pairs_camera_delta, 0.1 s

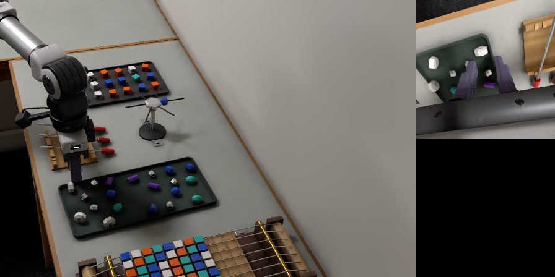R -270 64 1270, -6 77 63, -33 -61 72, 27. Base. Camera 930, 7 -77 -64

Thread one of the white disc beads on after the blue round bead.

position x=-5 y=+11 z=+1 rotation rx=-0.2 ry=-0.1 rz=+0.1 | base forward=+0 left=+0 turn_left=+0.0
